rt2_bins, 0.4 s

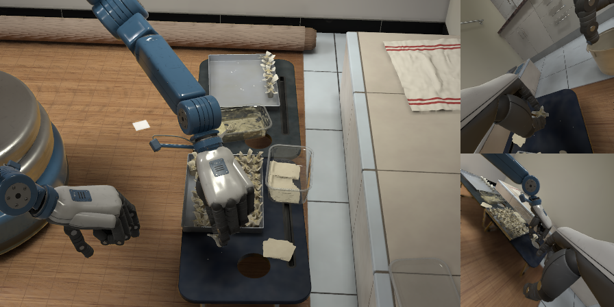R 747 -68 382, 10 18 -98, 49 85 21, 53, tips 21 15 177, 21 118 178, 9 62 106, -14 57 94, -30 55 85. L 865 151 298, 19 -8 -98, -86 46 -21, 4, tips 21 -48 176, 23 -84 178, 9 -62 102, -14 -58 90, -30 -56 81. Camera 1617 -743 1525, -48 59 -64, 77 63 1

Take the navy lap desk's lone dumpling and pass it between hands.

0 128 128 128 128 128 128 155 128 128 128 128 128 128 128 128 128 128 128 128 128 128 128 120 105 97 128 129 125 252 128 128 128 128 128 128 128 128 128 128 128 128 128 128 128
